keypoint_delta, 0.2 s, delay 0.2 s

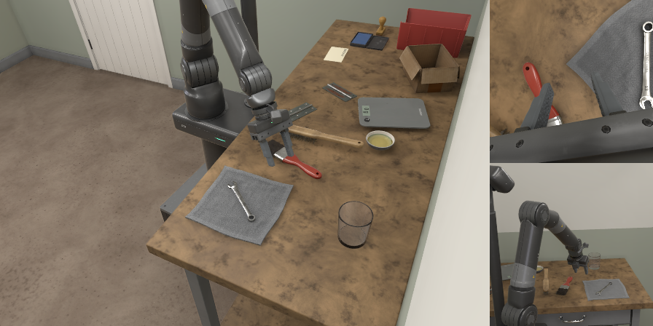R 41 738 837, 25 89 -39, -83 -1 -56, 56. Camera 830, -5 67 74, 100 8 0

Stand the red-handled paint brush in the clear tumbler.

R568515523500505526512507511
